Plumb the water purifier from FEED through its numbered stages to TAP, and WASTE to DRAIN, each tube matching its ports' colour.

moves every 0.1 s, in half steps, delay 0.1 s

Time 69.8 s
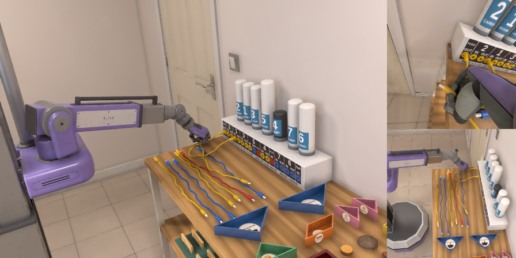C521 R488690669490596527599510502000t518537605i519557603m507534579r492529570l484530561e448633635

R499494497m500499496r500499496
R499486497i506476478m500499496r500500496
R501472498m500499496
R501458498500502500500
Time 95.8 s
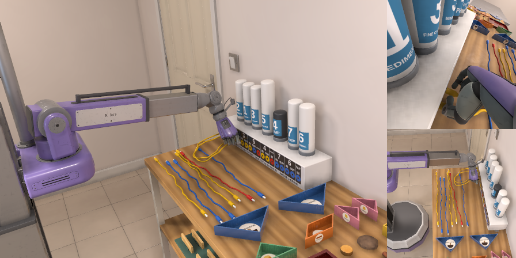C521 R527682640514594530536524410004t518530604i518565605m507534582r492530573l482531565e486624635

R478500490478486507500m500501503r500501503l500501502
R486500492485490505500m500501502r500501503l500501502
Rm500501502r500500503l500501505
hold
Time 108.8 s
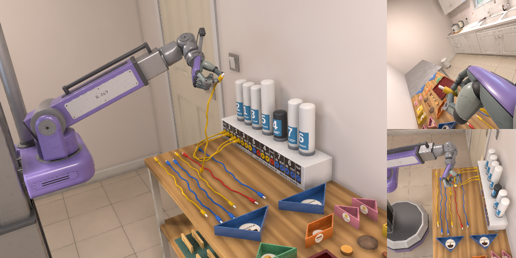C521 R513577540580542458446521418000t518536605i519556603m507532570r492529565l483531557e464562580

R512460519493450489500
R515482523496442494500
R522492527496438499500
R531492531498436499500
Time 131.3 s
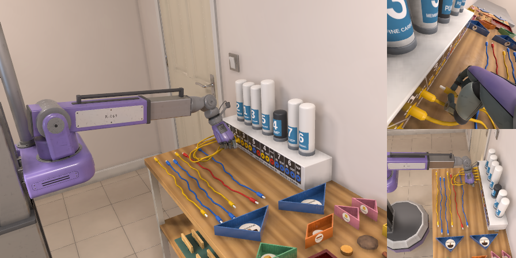C521 R523682631514592536540527413000t517537605i519557603m507533570r492528564l483531557e480624623

R499498497
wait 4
R499498497
hold
hold
hold
R509498499500498500500
R518498503499496502500
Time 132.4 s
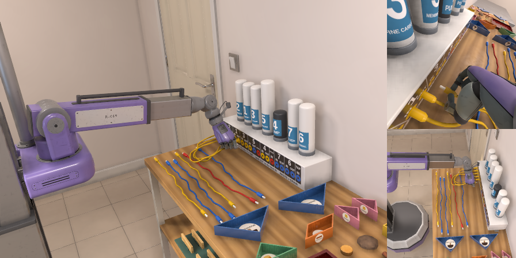C521 R523682630514592536540528413000t517537605i519557603m507533570r492528564l483531557e480624623

R524498505499494502500
R521498506
R517496506
R513496505
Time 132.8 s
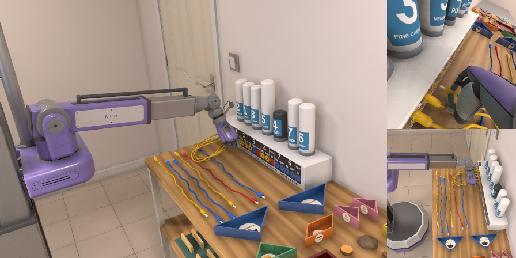C521 R527682632512593536542527414000t517537605i519557603m507533570r492528564l483531557e485624624

R509498504
R507498503
hold
hold
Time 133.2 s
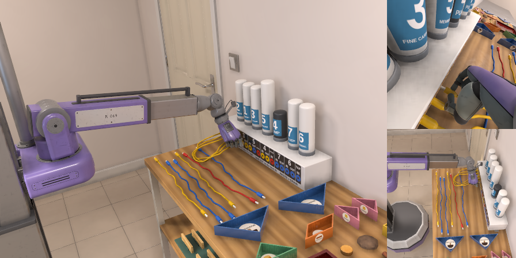C521 R529682633512593536542527414000t517537605i519557603m507533570r492528564l483530557e487624625

hold
R504498501
R507498503
R511498504
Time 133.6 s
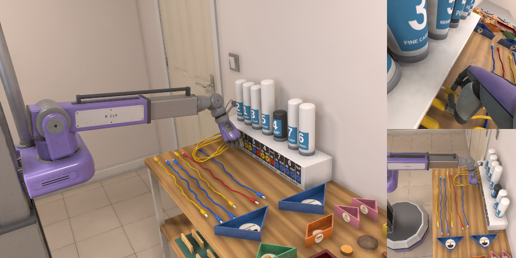C521 R530682633512593536542527414000t516537605i519557603m507533570r492528564l483531557e487624625

R511498504500502500500t504522484i504481484
R507498503t502508496i502493496r500500499l500501500
Rt501500500i500501500r500500501l500499500
Rt501499500r499500500l500500501
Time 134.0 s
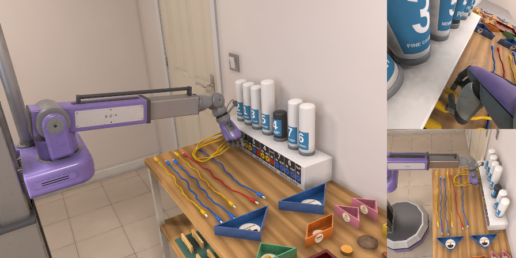C521 R531681633513593535541527413000t516536605i520558604m507533570r492528564l483531556e488624626

Rt501499500r499500500l500500501
Rt500498500i499500500r500500499
Rt500496501i499502500l501500500
Rt500493499i499506501m500500504r500500503l500500502
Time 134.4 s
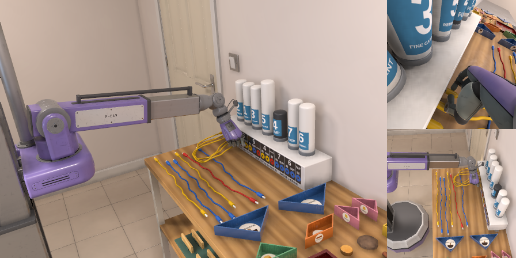C521 R531681633513593535542527413000t516535605i519559604m507533570r492528565l482531557e489624626

Rt501495499i499507501m500501506r500501506l501499506
Rt501499499i499505501m500502511l500501507
R497498497t501501499i500501500m500501506r499503507l500501505
R491498496493500502500m500500507r499502505l499502508
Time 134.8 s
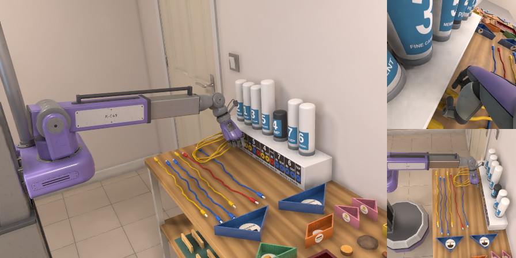C521 R531681633513593535542527413004t517530605i518566605m507534579r492529572l483531563e489624626

R483500494484500503500m500501506r499502506
R479500492477500504500i500499500r500501503l500501506
R480500490479500505500r500500502l500501502
R488500493486500503500m499501502l500501502
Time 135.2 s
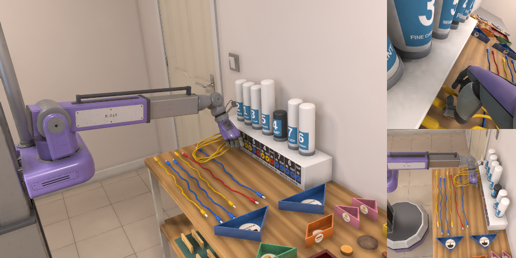C521 R528682632510596524541518411004t518531604i518565605m507535585r491532577l482532569e487625630

Rm499501502
hold
Rt500501501i500498500m500501501
Rt500505500i501495499
hold
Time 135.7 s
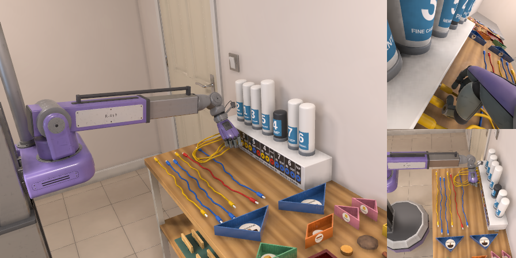C521 R527682632510597522541516410003t518531604i518564605m506536587r491531578l481532570e487625631

Ri501495499
Ri501495499
Rt500502500
Rt500502500i500501500
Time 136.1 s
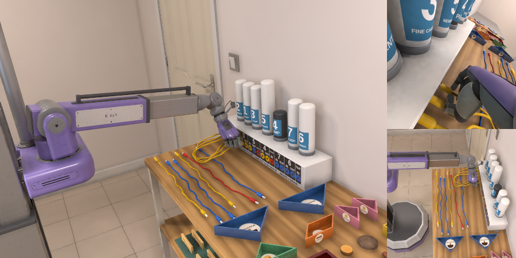C521 R527682632510597522541516410000t518535604i519558604m506536587r491531578l481532570e487625631

Rt500503500i499502500
Rt500504497i500495497m500500499l501500500
Rt501510493i502487492m500499496r500499496l501499497
Rt501511492i503486491m500498496l502499496
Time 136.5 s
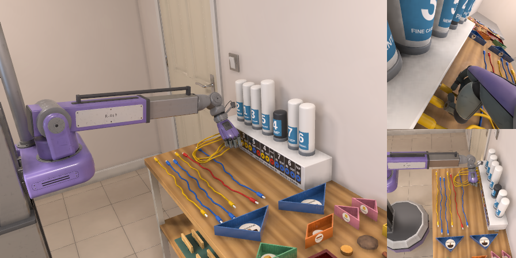C521 R527682632510597522541516410000t518537604i519558603m506536586r491531578l482532570e487625631

R506498502500502500500t502513492i503487492m500498496r500499496
R512498507500504500500t501516490i502484489m500498496r500499496l502500496
R517500511500508500500t502518488i503483488m501498496r500499496l501499496
R518500513500510500500t504521485i505481485m501499496r500499496
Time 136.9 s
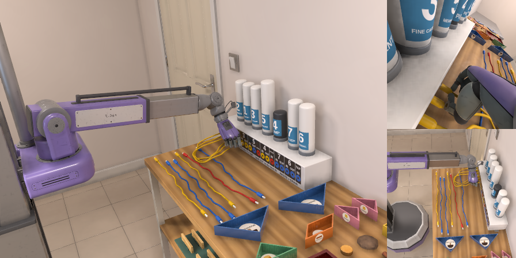C521 R528682632510597521539516409000t516537605i519556603m506534581r492530574l483531565e488625632

R520502516500512500500t505523482i505479483m500499496r500499496l501499496
R518502515500512500500t506526479i506478480m500499496r500499496l501500496
R515504512t506527477i506476478m500499496r500499496
Rt507527476m500499496r500499496l500500498
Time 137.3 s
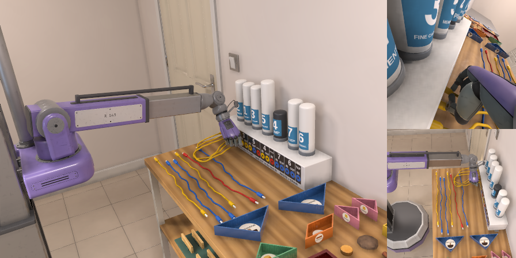C521 R529682633512597520532516406000t515538605i519556603m507532576r492529569l484530560e491626635

R513504511m500499496r500500496l500500498
R512504513
Rm500500497r500500497
R513504511t507526477m500501499
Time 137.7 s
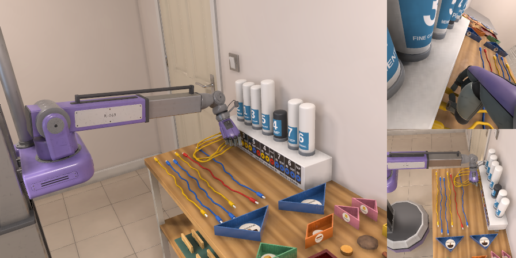C521 R529682633512597520531516406000t514539605i519557603m507531572r492528566l483530557e491626635

R507502505499492502500t506520483i505481485m500501502r500501501l500500502
R499500497499488502500t504505494i501495496m499503510r500501506l500501508
R497500497500488500500t503494498i499506501m500502509r499503511l500500510
R493500495t502492499i499509502l499502511
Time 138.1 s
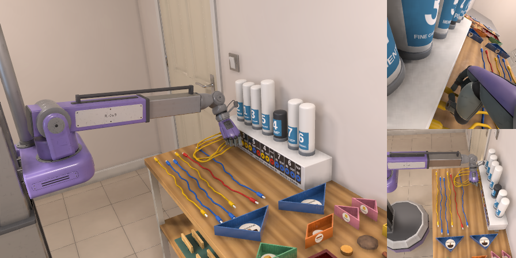C521 R529682633511597521536516408000t516537604i519557602m507534579r492529572l483531563e489625633

R488496493502496494500t501491500i498510503m500501506r499502506
R480496490504496491500t501492502i499506502m499501505
R473492488505494487500t501494501i500501500m499501505r500500501l500501502
R470488484505494487500t501500500i500499500m500501503
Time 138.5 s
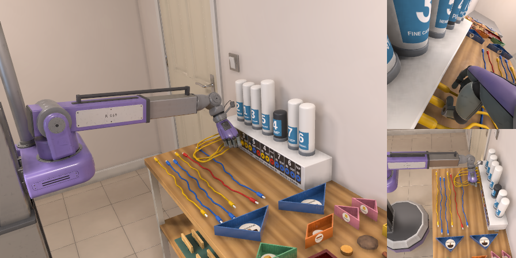C521 R526681631515596523539516409008t518528604i518566605m506535585r491531578l482532569e483625630

R479490488t500502500m500501502
R489494494t499503500i500499500m500501501
R499498497501500498500m500501501
hold
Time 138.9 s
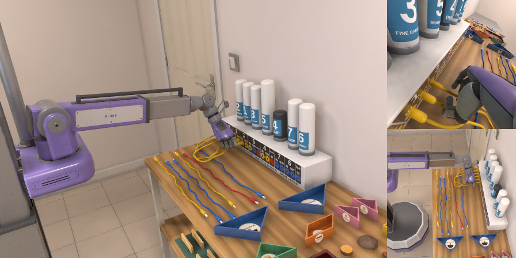C521 R523680630518595525541515410005t517530604i518565605m506536586r491531578l482532570e478625628

hold
hold
R493492495t500499500i500501500
R488484491
R480476480500506500500
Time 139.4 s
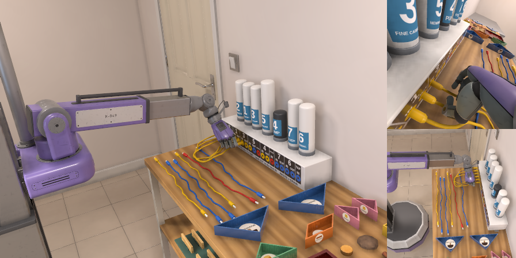C521 R523680630519595525541515410006t517530604i518566605m506536587r491531578l482532570e477624627

R475472465500512500500
R473472443500524500500
R474476422500534500500
R478486400498546499500
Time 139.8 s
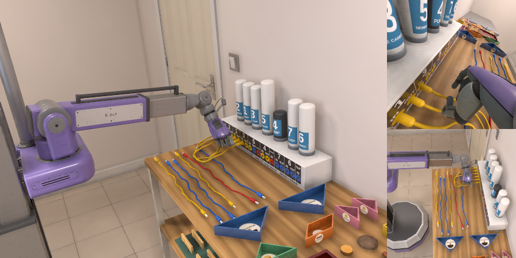C521 R519675622522595523532515406006t517530604i518566605m506536587r491531578l482532570e474620621

R483494387497556501500
R488498380497560501500
R490498379497562501500
R490500381497562501500
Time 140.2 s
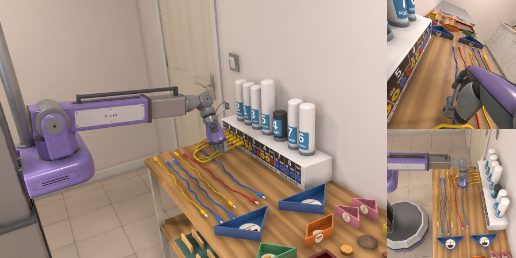C521 R516674604527595515502515401006t517530604i518566605m506536587r491531578l482532570e476619612

R488500378497562501500
R488500378497562501500
R489498376497562501500
R490500379497562503500
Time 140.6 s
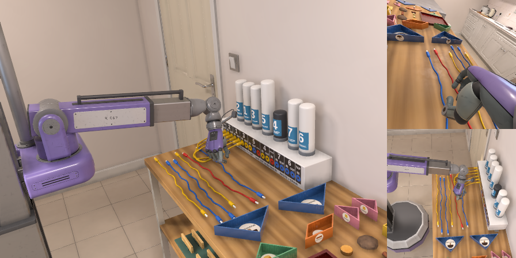C521 R514674577531595501459514410006t517530604i518566605m506536587r491531578l482532570e484619594

R490504379497562503500
R490512379497562503500
R492520379497560501500
R492524390497554501500
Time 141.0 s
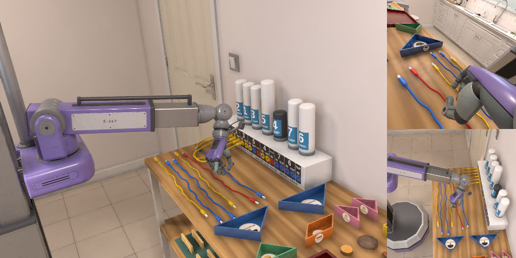C521 R512675557527596489430512430006t517530604i518566605m506536587r491531578l482532570e491620580

R492526407497546501500
R493522433497534501500
R495514456499524502500
R498506478
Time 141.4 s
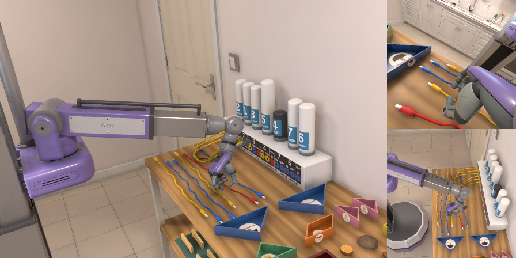C521 R510680537521596480410511457006t517530604i518566605m506536587r491531578l482532570e499626561

hold
hold
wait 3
R499500502
hold
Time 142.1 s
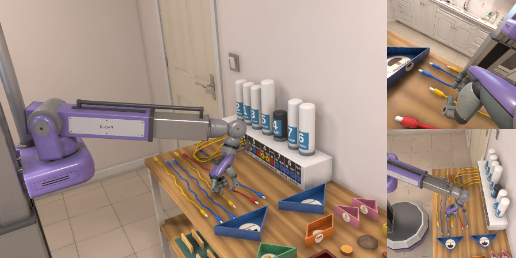C521 R510681536520596479409510460006t517530604i518566605m506536587r491531578l482532570e499626560

hold
hold
R500504494
R504510489
R508520479
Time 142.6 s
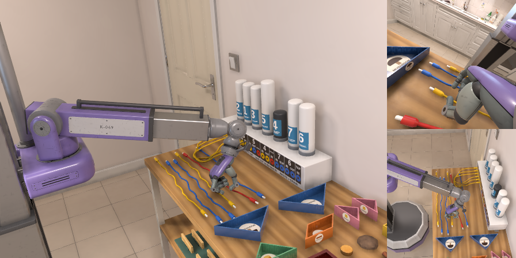C521 R510681535520596479409510460006t517530604i518566605m506536587r491531578l482532570e500627559

R512526475
R509530476
R506528483
R503524493
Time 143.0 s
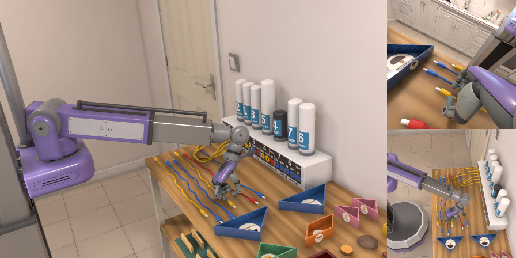C521 R512686531520596479409510460006t517530604i518566605m506536587r491531578l482532570e502632556

R501520498
R498514499
R498510499
R498504499500502500500
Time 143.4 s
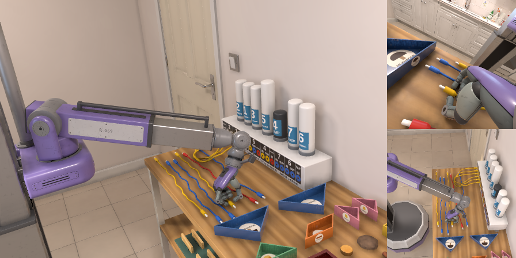C521 R513690531520596479409510460006t517530604i518566605m506536587r491531578l482532570e502634556

hold
Rt500504500i500498501
R500502500t500505500i500496500
hold
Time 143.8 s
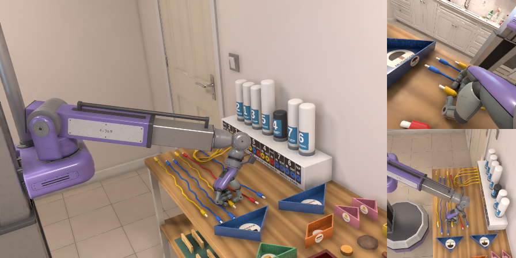C521 R512690531520596479409510460004t517531604i518564604m506536587r491531578l482532570e502635555

Rt500503500i500496500
Ri500496500
Rt500498499i500500501
Rt501508494i502491495m500499498r500499497l501500499
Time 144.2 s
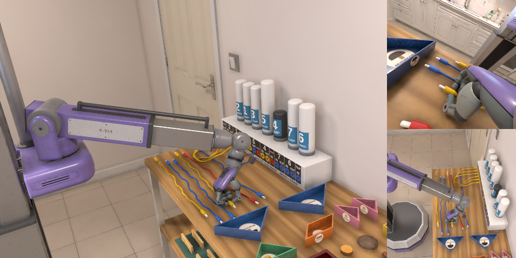C521 R513691531520596479409510460000t517534605i519560604m506536587r491531578l482532570e502635555

Rt503519487i504483487m500498496r500499496l501499497
Rt504526482i506478480m500498496l502499496
Rt503523485i505480484m500498496r500499496l502499496
Rt502521487i504482488m500498496r500499496l502500496
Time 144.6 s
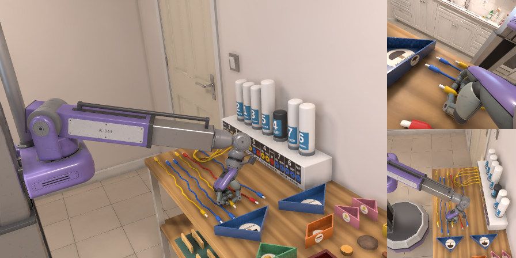C521 R513691531520596479409510460000t518536603i519557601m506534583r491530575l483531566e502635556

Rt502517489i503487493m500498496r500499496l501499496
Rt501513491i502491496m500499496r500499496l501499496
Rt502516489i503488494m500499496r500499496l500499496
Rt502519486i503485490m500499496r500499496l500500496
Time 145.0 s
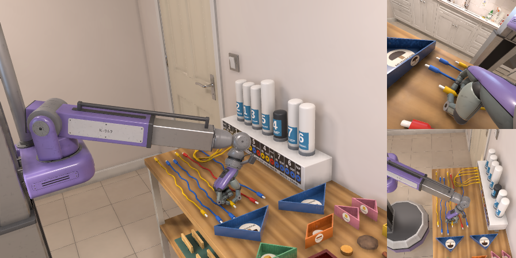C521 R513691531520596479409510460000t518536605i520557602m507532579r491529572l484531562e502635556

Rt502521485i502482487m500499496r500499496
Rt503524480i505479483m500499496r500500496
R500498500t504526478i506478481r500500496l500501499
R500494500m500500497r500500496
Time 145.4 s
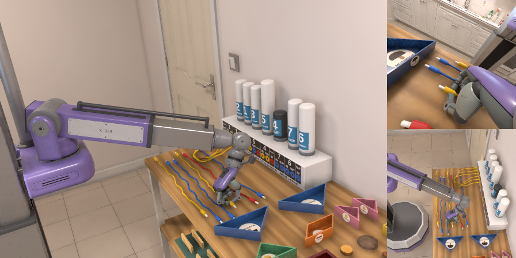C521 R513690531520596479409510460000t517536604i519557603m507531574r492528568l483531558e502635555

R500482500t504525479i505479483
R498468499t503522483i504482487m500500497r500500496l500500499
R496452499501496498500t502518486i503485490m500500496r500500496l500500498
R494442498499490497500t502513490i502489494
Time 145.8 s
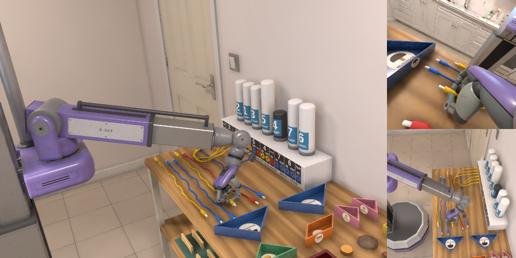C521 R513687531520596479409510460000t517537605i519557603m507531571r492528564l483531556e502630555

R489434496500480496500t502512490i502490494m500501499r500500498l501500500
R481434493500470494500l501500501
R476440491504458491500
R471446491504448491500
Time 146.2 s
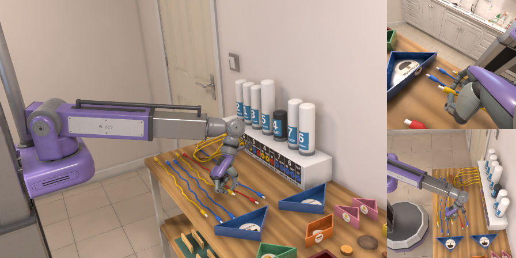C521 R511675530526595483416513447000t518537604i521558604m507532569r492528563l483531555e492619556

R477454504504442491500
R487464523503440493500
R506482552501440496500
R522494577501438498500
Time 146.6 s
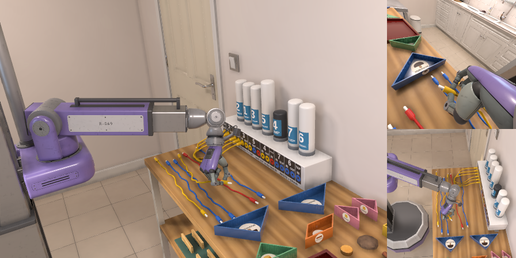C521 R508667533535594497442519420000t518537604i521558604m507532569r492528563l483531555e478613559

R537504600499438502500
R546508611497438501500t502515489i501486490m500500501r500501500l500500502
R549510619497438501500t503518487i502483488
R549508619497438501500t503520485i503481486
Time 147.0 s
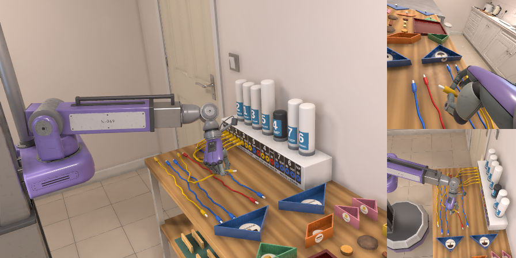C521 R515668552532594510479517404000t518537604i520558603m507532569r492528563l483531555e477614573

R551512620497438501500t504522482i505480484
R551518620496438500500t504525479i506478482
R551526613497444501500t504526478i506478481
R551530603497450501500t503526478
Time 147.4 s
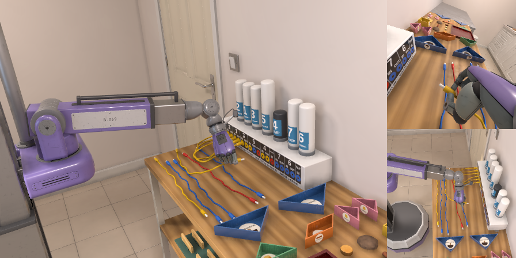C521 R524670575525595519519514403000t519537604i519557603m507532570r492529564l483531556e480617587

R552534582500462500500
R551538562501474498500
R546536541501486498500
R543532527
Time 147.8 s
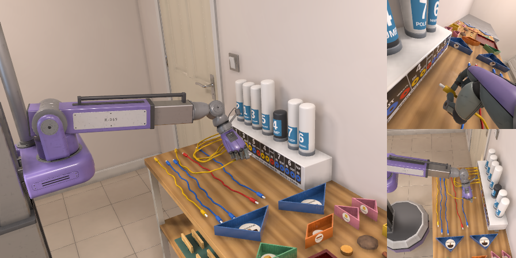C521 R534677591520595523541513410000t519537605i519557603m507532570r492529564l483531556e487623596

R533522515
R521514508t502523480i505480485
R509506504t501519484i504484489m500500499r500500497l501500499
Rt501515488i503487492m500499498r500499497
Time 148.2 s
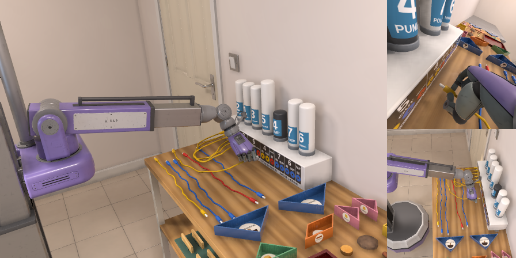C521 R540681594520595523542513410000t519537605i519557603m507532570r492529564l483531556e491626598

Rt500512490i502490494m500500499
Rr500500499l500500501
hold
R499498497
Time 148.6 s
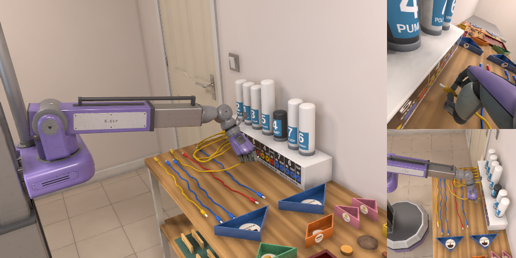C521 R540682594520595523542513410000t519537604i519559604m507532569r492528562l483531554e492626598

hold
R500498496
hold
hold
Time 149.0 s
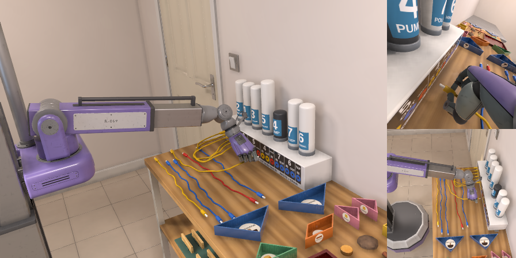C521 R540682594520595523542513410000t519537604i519559604m507532569r492528563l483531555e492626598

hold
R506500502499496504500
R514500508497492507500t500512492i502488493m500501501r499501500l501500502
R519500507497488507500
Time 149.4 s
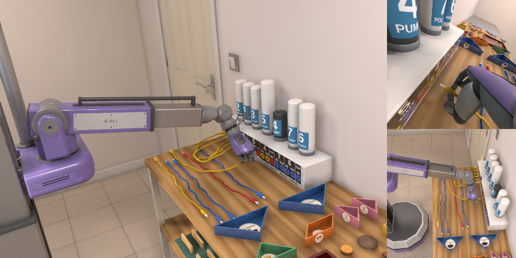C521 R541682594518596523543513411000t519537604i519559604m507532569r492528563l483531555e494626598

R519498505498490506500
R516496504499494504500
R513496505
R509498504t503513490r500500499
